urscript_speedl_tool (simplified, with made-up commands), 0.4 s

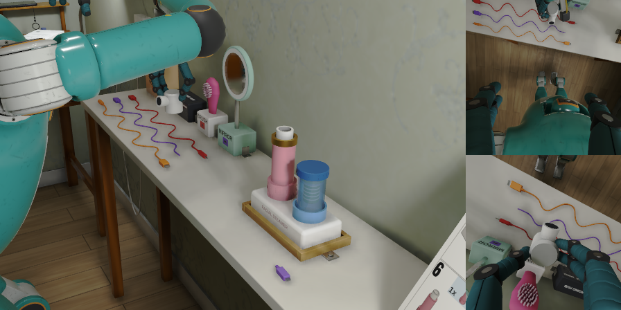R -143 442 1315, 1 100 1, -84 0 54, 36, tips 0 -27 145, 12 26 146, -12 26 147. L -339 204 1195, 1 100 0, 61 0 -79, 126, tips 0 75 145, 12 -74 147, -12 -74 147. Camera 572, 0 42 91, 100 -1 0

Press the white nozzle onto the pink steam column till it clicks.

right: speedl(in_tool([0.085, -0.195, -0.103, 0.00, 0.00, 0.08]), a=5)
right: rq_move(213)
right: set_thumb([0.000, 0.000, 0.000])
right: set_index([0.000, 0.000, 0.000])
right: set_middle([0.000, 0.000, 0.000])
left: speedl(in_tool([0.000, 0.000, 0.000, 0.00, 0.00, 0.00]), a=5)
left: rq_move(0)
left: set_thumb([0.000, 0.000, 0.000])
left: set_index([0.000, 0.000, 0.000])
left: set_middle([0.000, 0.000, 0.000])
